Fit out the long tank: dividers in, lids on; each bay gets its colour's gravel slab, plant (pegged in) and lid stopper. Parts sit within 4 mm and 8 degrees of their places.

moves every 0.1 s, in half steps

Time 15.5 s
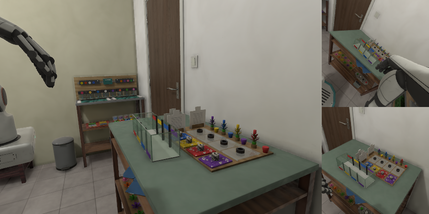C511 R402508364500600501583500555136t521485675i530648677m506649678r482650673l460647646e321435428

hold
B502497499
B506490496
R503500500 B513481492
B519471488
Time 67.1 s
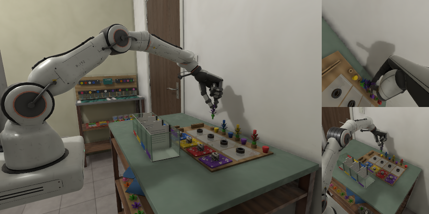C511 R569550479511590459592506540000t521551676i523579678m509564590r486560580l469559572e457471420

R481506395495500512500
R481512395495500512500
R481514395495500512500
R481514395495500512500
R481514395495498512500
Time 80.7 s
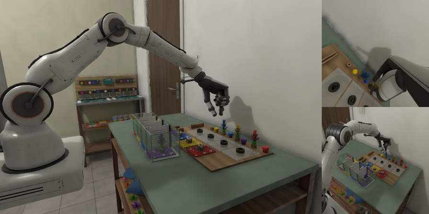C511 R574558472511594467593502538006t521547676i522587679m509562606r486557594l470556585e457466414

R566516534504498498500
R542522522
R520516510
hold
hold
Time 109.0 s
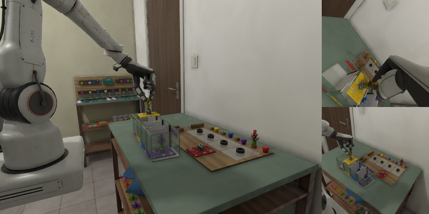C511 R482538472517594469591497542000t522553676i523580678m510564589r486561579l469559572e408435385

R500570497
R500578497
R500578497501500499500
R499576499
R500574497
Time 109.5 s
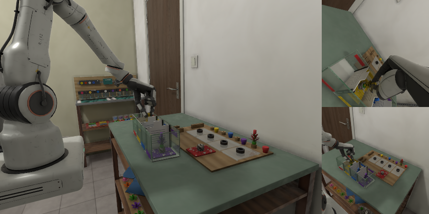C511 R482559472517593468591497541000t522553676i523580678m510564589r486561579l469559572e412437395

R500558497
R500544497
R499530499t501517494
R499522499
R500510497
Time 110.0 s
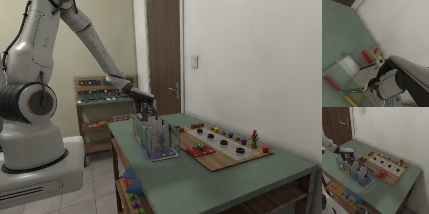C511 R482569472518593469591497541000t521553676i523580678m510564589r486561579l469559572e414439402

hold
R500502497
hold
Rt501513496i502486495
Rt501504499i501495499
R500500497t500499500i500501500
Rt500499500i500501500
Rt500498500i500502500
Rt500498500i499502500
Rt500497500i499503500
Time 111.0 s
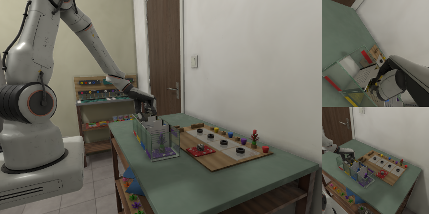C511 R482569472518593469591497542002t521550676i523583678m510564589r486561579l469559572e414439402

hold
Rt501498500
hold
Rr501500500l499500500
Ri500501500m500500503r501499502l499499502
Rm499498510r501497509l500497507
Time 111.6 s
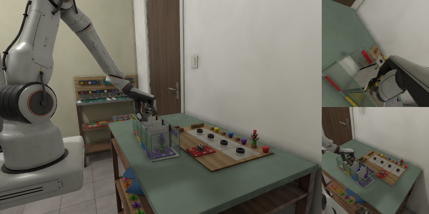C511 R482569472518593469591497542006t522548676i522585678m510564589r486561579l468559572e414439402

Rt500499500i500501500m499499507r500499507l501498505
Rm499499510r499499505l502498508
Rm500500508r499499503
Rr499499503l501499506
R500494497r500500503l501500503
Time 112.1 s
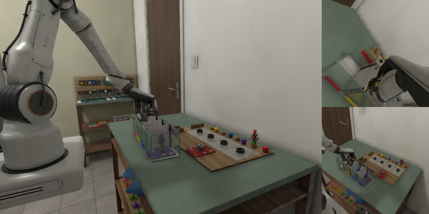C511 R482569472518593469591497542006t522547676i522586678m509562604r486558589l469555583e414439402

R500466497m500500502r500500503l501500502
R503434497r500500503
R514410494l500500501
R530410487r500499502
R561438477499502501500
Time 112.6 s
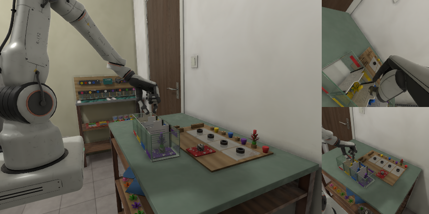C511 R486551471518594469591496542006t522547676i522586678m509562606r486557593l470555585e411436392

R590466468
R603490463
R605498463
R605504463501502499500
R604508461501502499500
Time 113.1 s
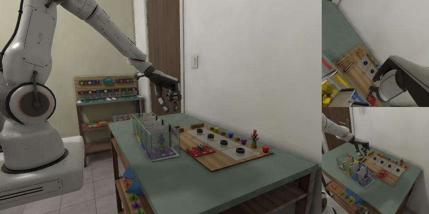C511 R514549462515594469592499540006t522547676i522586678m509562606r486557593l470556585e418437392

R605510463
R603510463501500499500
R604510461
R603512463
R601512464501502499500
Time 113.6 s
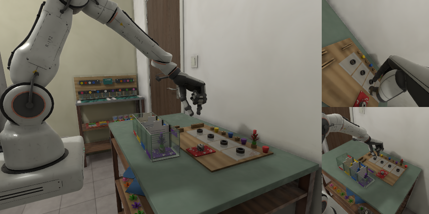C511 R542552452514594469592500540006t522547676i522586678m509562606r486557593l470556585e431442396

R603510463
R603510463
R601512461500500497500
R604512461
R604512464
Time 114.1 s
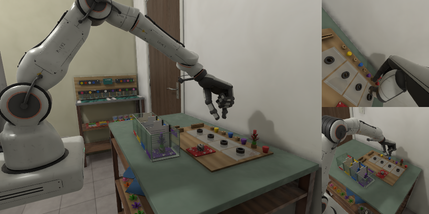C511 R569556443513594468592501539006t522547676i522586678m509562606r486557593l470556585e448451398

R604510464501502499500
R603510463
R601512464
R597514466
R576520471
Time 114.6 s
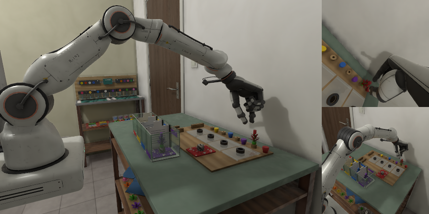C511 R596559433512594468592501538006t522547676i522586678m509562606r486557593l470556585e466466398

R548522482
R522516493
R507506498500500497500
hold
hold
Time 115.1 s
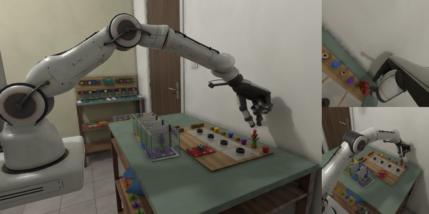C511 R601562432513594468592500538006t522547676i522586678m509562606r486557593l470556585e471472398

hold
R499498499
hold
hold
R497498500
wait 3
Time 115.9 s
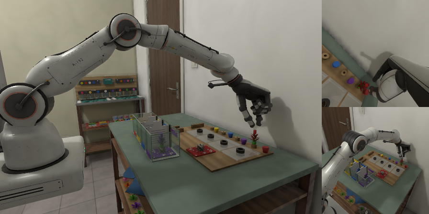C511 R601562432513594468592500538006t522547676i522586678m509562606r486557593l470556585e471472398

R499516499
R497534500
R497542500
R499530499
R499514499
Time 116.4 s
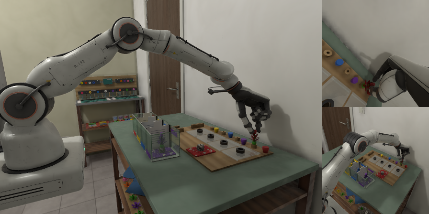C511 R601570432513594468592500538006t522547676i522586678m509562606r486557593l470556585e472474399

R497504497
hold
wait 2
Rt499503501i500495500
hold
Rt500504500i501494500
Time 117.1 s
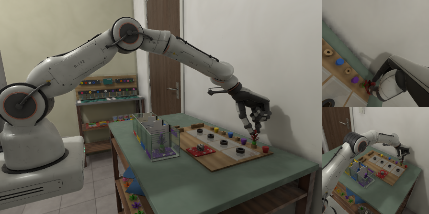C511 R601570432513594468592500538003t521548677i522582678m509562606r486557593l470556585e472474399

Rt500506500i501494500
Rt500502499i500498499
Rt501508498i501492497m500500498r500500499l501500499
Rt501515495i502486494m500499495r500500496l501500496
Rt502520493i503481493
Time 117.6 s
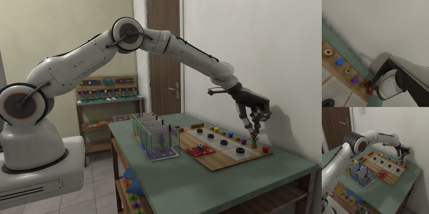C511 R601570432513594468592500538000t521551677i523580678m509562604r486557592l470556583e472474399

Rm500500495r500500496l501501496
Rm500500495r500500496l501501496
Rt502518494r500500496
Rm500500496r500501496l500501497
Rm500500496r500501496l500501497
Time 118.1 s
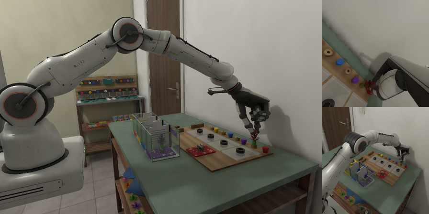C511 R601570432513594468592500538000t521552676i523580678m509562597r486557586l470557578e472474399

R493480499
R484452497499500501500m500500496r499501496l500501497
R459440498498500506500m500500496l500501497
R423456496495500514500
R399478496494500519500m500501497r500502498l500501498
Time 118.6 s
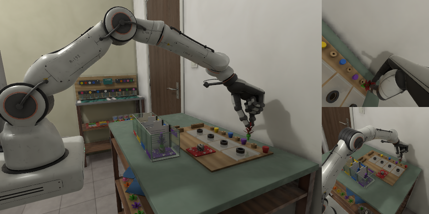C511 R592561432509594467592505538000t522552676i523580678m509562591r486558581l469559573e466465398

R394488496493500520500
R391494497491500522500
R391498497490502520500
R389500495491502522500
R389498495491500522500
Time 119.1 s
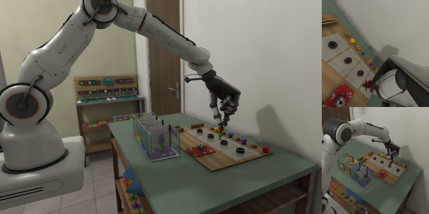C511 R562559431494592460590522537000t522552676i523580678m509563589r486560579l469559572e452453396

R406506497493500520500
R435518498495500514500
R462520498496502510500
R484510497
hold
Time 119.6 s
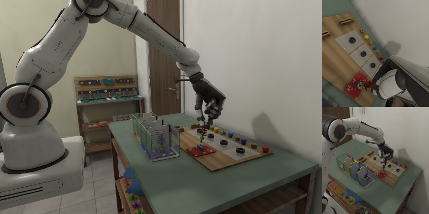C511 R546562430485589457588532536000t522552676i523580678m509563589r486560579l469559572e447449396

hold
R499498499
R499500499
R499504499499498504500
R500508497
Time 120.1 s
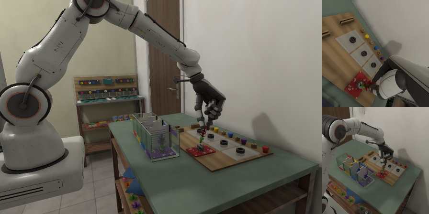C511 R546563430484588456587534536000t522552676i523580678m509563589r486560579l469559572e448450396

R500508497500500503500
R497506497
R497504497
R499504499
R501502499
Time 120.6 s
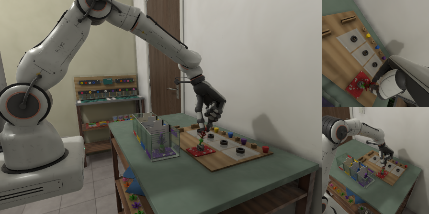C511 R546565430482588456586535536000t522552676i523580678m509563589r486560579l469559572e449451397

R503500500
R503500500
R504500501
hold
R497496497504500493500
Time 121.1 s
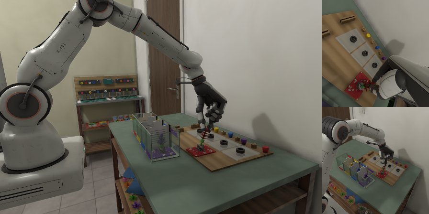C511 R547565430482588456586535536000t521552676i523580678m509563589r486560579l469559572e450451397

R485492492507500480500
R477490487511500472500
R472492486514500469500
R472498486512500471500
R472500489510500474500
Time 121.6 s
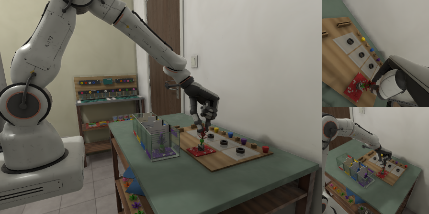C511 R543564428504594465592511538000t521552676i523580678m509563589r486560579l469559572e437442391

R477504493509500478500
R486504495506500487500
hold
R500502497
hold
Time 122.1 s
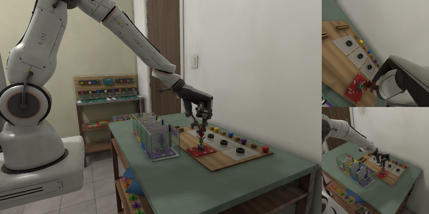C511 R541564428514594470592499539000t521552676i523580678m509563589r486560579l469559572e432440388

hold
R498510496
R497520497
R497526497
R497528495
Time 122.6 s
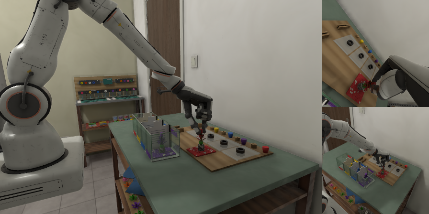C511 R540566428514594469592499539000t521552676i523580678m509563589r486560579l469559572e433440389

R497522495
hold
hold
R500508494
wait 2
R500492497
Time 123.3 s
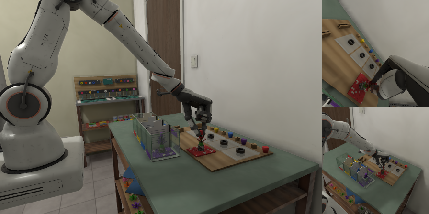C511 R540568428514594469592499539000t520553676i523580678m509563589r486560579l469559572e433441390

R500476497t503516495m500501500r499502500
R501466499t503514496i503484494
R500466500t503512497i503485495
R499478501t502506498i501491497m500500499r500500499
Rt502507498i501490497
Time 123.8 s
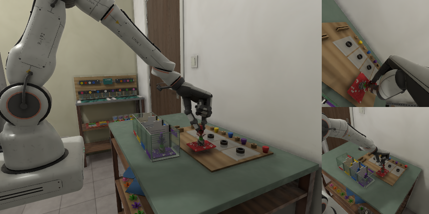C511 R540562428514594469592499539000t521551676i523579678m509564589r485561579l469559572e430439388

Rt502510497i501489496
Rt502513496i502487495
Rt502515496i502485495
Rt502517495i503484494m500500501
R494482500t502518494i503482493
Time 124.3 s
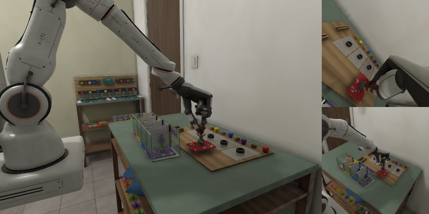C511 R540562428513594469592500538000t522552676i523579678m510564589r486561579l469559572e431439388

R489452506
R478424518
R466410532
R455410545
R445420553
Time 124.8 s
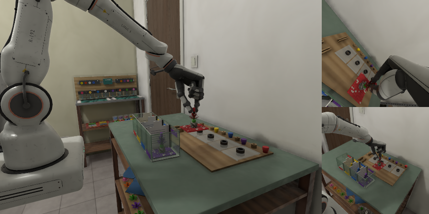C511 R534544434514594469592499539000t521552676i523580678m510564589r486561579l469559572e420436384

R437432562500498500500
R430448569
R424464574
R421476577
R422484578500498503500
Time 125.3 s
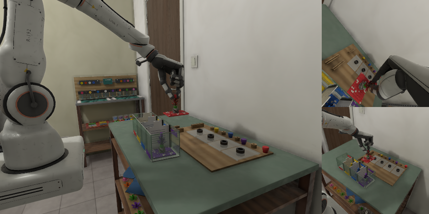C511 R513531455515594469592498539000t522552676i523580678m510564589r486561579l469559572e412434383

R420490581
R418496580
R420500578
R420502578
R421500580
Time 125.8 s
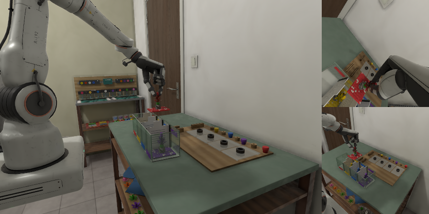C511 R492530477515594469592498540000t522552676i523580678m510564589r486561579l469559572e411435389

R421500580500498503500
R421500577
R430506566
R449514548
R469516529501498501500
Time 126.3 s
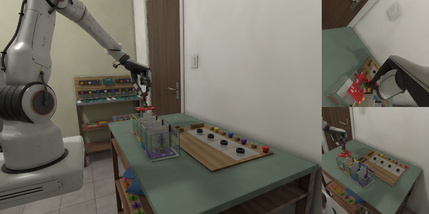C511 R475532494515594469591499541000t522552676i523580678m510564589r486561579l469559572e411439401

R489508509
hold
hold
hold
R499498499
R499500499
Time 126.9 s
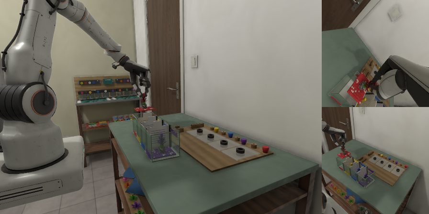C511 R474533496515594470591499541000t522552676i523580678m510564589r486561579l469559572e411439402

R498514496
R500532494501500501500
R500554494
R500568497
R499576499
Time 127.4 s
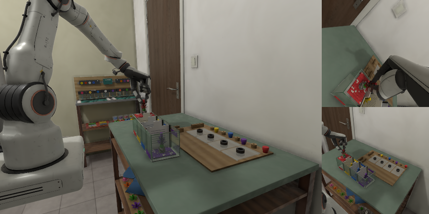C511 R474542495514594470591499541000t522552676i523580678m510564589r486561579l469559572e412440405

R499576499
R500574497503500500500
R500574497
R500560497
R500544497
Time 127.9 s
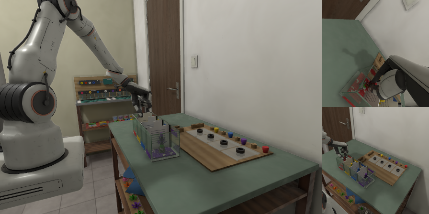C511 R474565495514594470591499541000t522552676i523580678m510564589r486561579l469559572e414444413

R500528497
R500520497
R499510499
hold
hold
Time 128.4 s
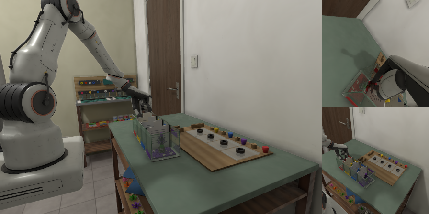C511 R474569495515595471591499541000t521553676i523580678m510564589r486561579l469559572e415446415

hold
Rt502509497i502489496
R498500496t500501500i500499500
Rt500499500i500501500
Rt500499500i500502500
Rt500498500i500502500
Rt500497500i499502500
Rt500496500i499504500
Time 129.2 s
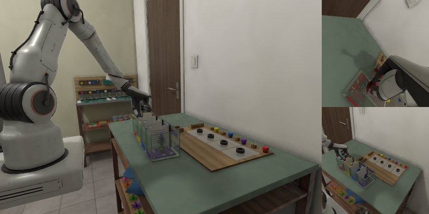C511 R473569495514595471591499541002t521550676i523582678m510564589r486561579l469559572e414446415

Rt500496500
Rt500498500
Rt501501500m500499503r500499502l500499502
R501498499t501501500m500497506r500498506l500499504
Rm499498511r501498505l501497509
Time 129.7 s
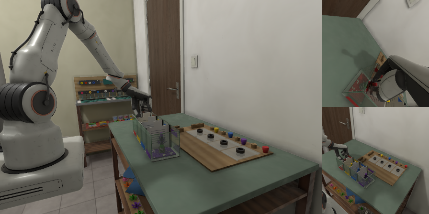C511 R474569495514595471591499541006t521547676i522586678m510563592r486560581l468558573e415446415

R500498497m499501507r500498509l501498505
Rm499501506l501499503
R500498497m500500503r500499506l501500502
Rm500500503r500500503
R500484497m500500502l500500502
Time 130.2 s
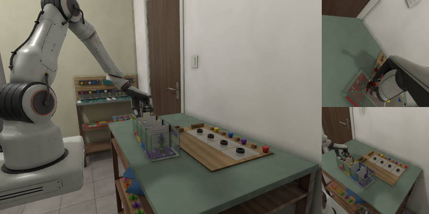C511 R474569495514595471591499541006t521547676i522586678m509562602r486558591l470556581e415446415

R500458497m500500502l500500502
R500430497r500499501
R500414497m500500502l501500502
R499420499r500500502
R499436499l501499502
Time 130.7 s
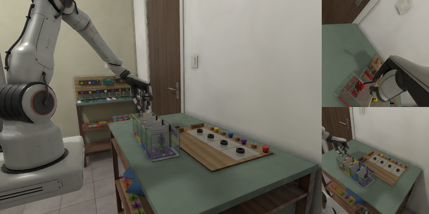C511 R474551495515595471591499541006t521547676i522586678m509562604r486557593l470556583e412441407

R500460497m500500501
R500484497
hold
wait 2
Rt500499500
Rt500493502i500509502m499500506
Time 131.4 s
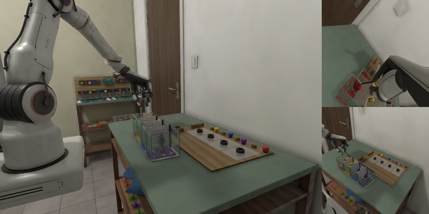C511 R474548495514595471591499541006t521547676i522586678m509562605r486557594l470555584e412440405

Rt499474504i500526503m498502527
Rt500458503i504542502m497531559
Rt500447498i511551498m498576564
Rt501460495i509534496m501574542
Ri508520496m502550513
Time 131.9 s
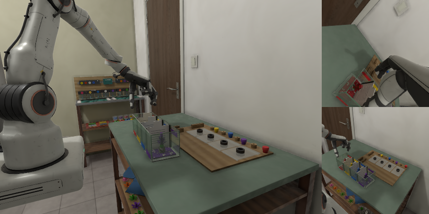C511 R474548495514595471591499541119t521492677i531639680m506625678r486557594l470555584e412440406

Rm503524500
hold
hold
R532498494501498501500t500508502i500498500m500496500
R567498490506496502500t500513501i500492500m500489500
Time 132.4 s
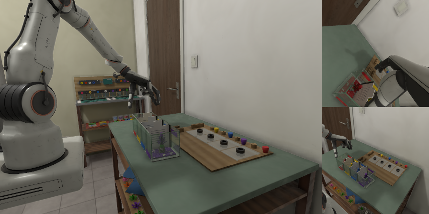C511 R476548495514595471591499542136t522485675i534645678m509648678r486557594l470555584e413440405

R594498487509494505500t500516501i500490500m500488500
R605498487509492505500t500512500m500488500
R608502487509490505500t499511500i500493499m500488500
R610506485510490504500t499513500i500490500m500488500
R610512485510492504500t500513500i500489500m500488500
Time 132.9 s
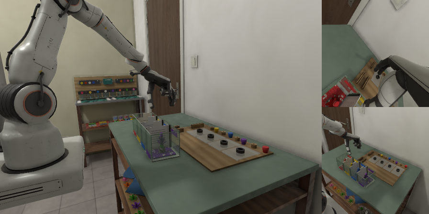C511 R500549493511597477588501548105t521505677i533632678m509630678r486557594l470555584e422442404

R610518485510492504500t500511500i500489500m500488500
R608526487510492504500t500510500i500489500m500488500
R605530487511492502500t500509500i500489500m500488500
R605532487511492502500t500509500i500489500m500488500
R604530485511492502500t500509500i500488500m500488500
